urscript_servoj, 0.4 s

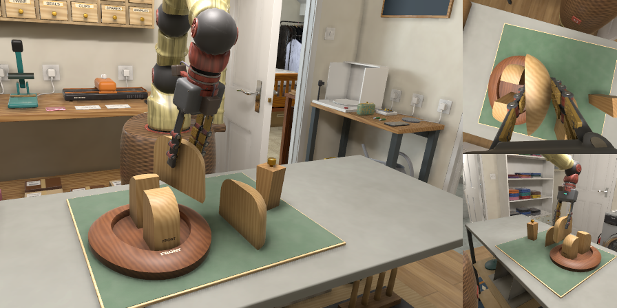R joints -8 28 16 73 -8 78 -27, 639 43 178, -25 -18 -95, -61 80 1, 47. Torso joints 194. Base. Camera 1430 21 453, -94 15 -32, 14 99 6
servoj([-0.1334, 0.4928, 0.2762, 1.2801, -0.1474, 1.3647, -0.4683])
rq_move(165)
set_torso([0.194])
set_base([0.000, 0.000, 0.0000])

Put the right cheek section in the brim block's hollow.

servoj([-0.1031, 0.6227, 0.2712, 1.1739, -0.0786, 1.3589, -0.2459])
rq_move(184)
set_base([0.000, 0.000, 0.0001])
